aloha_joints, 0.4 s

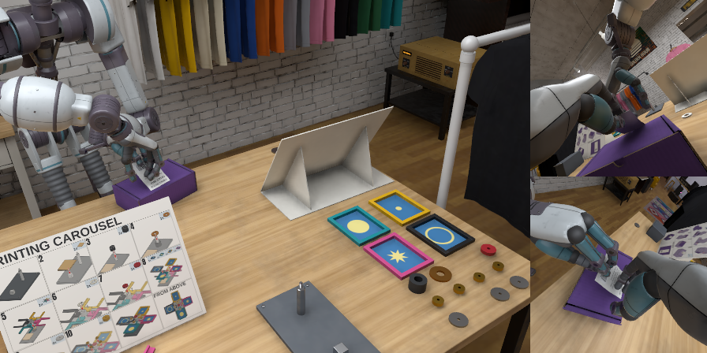R joints 112 42 -110 97 107 -50 -35, 690 -104 130, -2 -17 -98, 16 97 -17, 30, tips 21 33 153, 30 83 154, 6 83 154. L joints 25 13 -49 119 -63 -57 64, 630 -61 137, 84 2 -54, -54 -1 -84, 0, tips 22 -50 153, 30 -65 155, 6 -69 154. Torso joints 522. Base. Camera 1875 -805 907, -58 62 -52, 75 66 -4
[0.443, 0.223, -0.853, 2.077, -1.102, -1.002, 1.116, 0.00, 0.022, -0.050, 0.153, 0.030, -0.065, 0.155, 0.006, -0.069, 0.154, 1.956, 0.727, -1.921, 1.687, 1.875, -0.865, -0.603, 0.25, 0.021, 0.033, 0.153, 0.030, 0.083, 0.154, 0.006, 0.083, 0.154, 0.522, 0.000, 0.000, 0.000]

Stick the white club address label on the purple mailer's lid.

[0.421, 0.229, -0.855, 2.055, -1.139, -0.985, 1.159, 0.00, 0.024, -0.060, 0.150, 0.030, -0.057, 0.152, 0.006, -0.065, 0.152, 1.921, 0.697, -1.922, 1.680, 1.839, -0.831, -0.574, 0.25, 0.022, 0.033, 0.153, 0.030, 0.084, 0.154, 0.006, 0.083, 0.154, 0.522, 0.000, 0.000, 0.000]
